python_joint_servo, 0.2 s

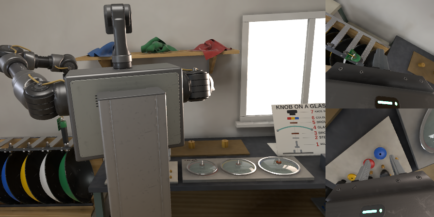R joints 80 30 -110 109 -69 -16 24, 438 -209 871, 0 0 -100, -59 -80 0, 55. L joints 112 30 -107 113 -71 -29 -8, 632 201 1168, 70 1 -71, 1 -100 0, 0. Torso joints 828. Base. Camera -861 87 1497, 94 -22 -26, -24 -97 -5
right.servo_j([1.393, 0.521, -1.916, 1.899, -1.205, -0.283, 0.419])
right.gripper.move(0.055)
left.servo_j([1.955, 0.521, -1.870, 1.979, -1.245, -0.511, -0.142])
left.gripper.move(0.000)
torso.move(0.828)
base.move(0.000, 0.000, 0.000)

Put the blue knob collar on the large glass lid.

right.servo_j([1.355, 0.521, -1.926, 1.856, -1.173, -0.307, 0.373])
left.servo_j([1.955, 0.520, -1.870, 1.977, -1.246, -0.510, -0.142])
